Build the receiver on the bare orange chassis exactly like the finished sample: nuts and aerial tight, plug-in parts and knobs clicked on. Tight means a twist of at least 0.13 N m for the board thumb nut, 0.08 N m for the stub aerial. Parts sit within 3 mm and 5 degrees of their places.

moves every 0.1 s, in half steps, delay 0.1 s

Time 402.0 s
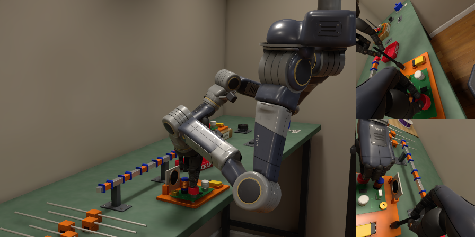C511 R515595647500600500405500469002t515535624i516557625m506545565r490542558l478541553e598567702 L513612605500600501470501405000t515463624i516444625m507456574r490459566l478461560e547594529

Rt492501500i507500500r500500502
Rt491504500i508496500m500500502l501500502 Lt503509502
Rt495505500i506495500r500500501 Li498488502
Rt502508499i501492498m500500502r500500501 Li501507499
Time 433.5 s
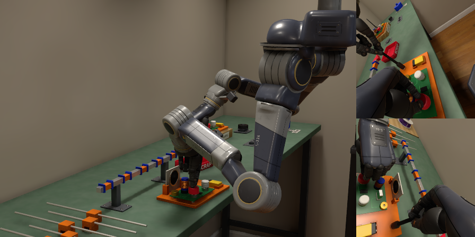C511 R515595647500600500405500469000t507540625i520552626m507545571r490541564l479540557e598567702 L513612605500600501470501404000t515462624i516444626m507456574r490459566l478461560e547594529

Rt515514495i499489495
Rt514515494i499487494 Li498486503
Rt513516494i499486494
Rt512518493i500485493
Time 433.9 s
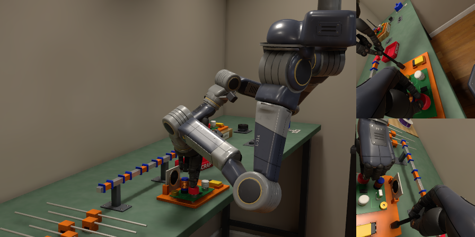C511 R515595647500600500405500469000t510539624i520553626m507545571r490541564l479540557e598567702 L513612605500600501470501404000t515463624i516445626m507456574r490459566l478461560e547594529

Li498485502
Ri499484493
Rt505496500i495505500
Rt506494500i497507500 Lt500505501i498485502
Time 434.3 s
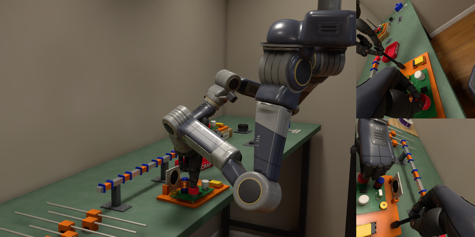C511 R515595647500600500405500469000t510538624i516554625m507545571r490541564l479540557e598567702 L513612605500600501471501404000t515462624i516444626m507456574r490459566l478461560e547594529

Rt503496500i500506500
Rt497498500i504503500
Rt492502500i508499500
Rt490505500i509496500
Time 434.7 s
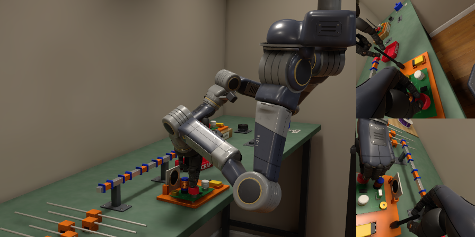C511 R515595647500600500405500469004t513533624i518560625m507545571r490541564l479540557e598567702 L513613605500600501470501404000t515462624i516443625m507456574r490459566l478461560e547594529

Rt493506500i506495500
Rt501509499i500492499 Li498487503
Rt510513498i496487497
Rt514515497i494484495
